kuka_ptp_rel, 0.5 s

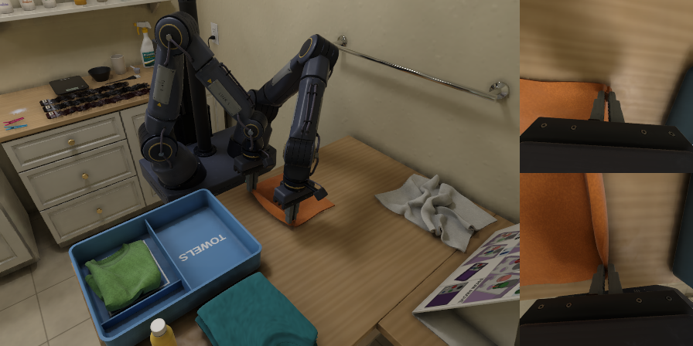R joints -73 37 -32 122 2 42 42, 281 -1 38, 0 -7 -100, -1 -100 7, 6. L joints -13 46 19 93 -35 56 50, 464 9 36, 0 -6 -100, -1 -100 6, 6. Torso joints 449. Base. Camera 966 -480 733, -64 48 -61, 60 80 0

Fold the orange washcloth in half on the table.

R: PTP_REL {A1 -6.80, A2 6.23, A3 -1.22, A4 -12.70, A5 -1.17, A6 16.52, A7 6.50}
R: GRIP(6.8)
L: PTP_REL {A1 11.22, A2 -6.80, A3 5.51, A4 3.78, A5 7.14, A6 -3.03, A7 -10.82}
L: GRIP(7.5)
